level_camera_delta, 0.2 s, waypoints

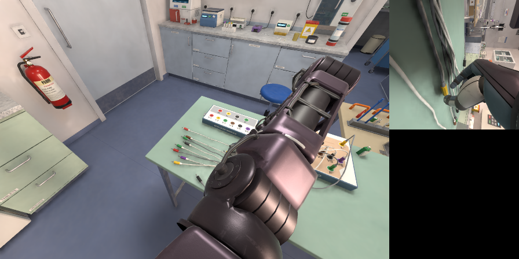R 157 540 359, -62 70 35, -49 0 -87, 8, tips 12 25 104, 13 54 105, 5 37 62, -8 34 55, -18 33 50. Base. Head -56 48. Camera 1412, 0 74 67, 100 0 0

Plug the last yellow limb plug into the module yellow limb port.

R499512501500500500501t500500500i500500500m500500499r500500500l500500500 B500500500
